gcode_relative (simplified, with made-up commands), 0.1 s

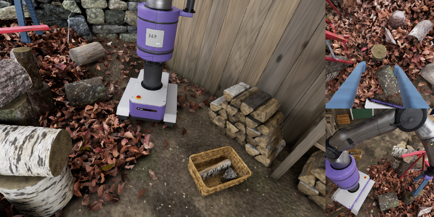R 253 -785 634, 0 -6 -100, -99 -13 0, 138. Camera 1382 108 1100, -78 1 -63, -8 99 12

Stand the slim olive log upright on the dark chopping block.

M2
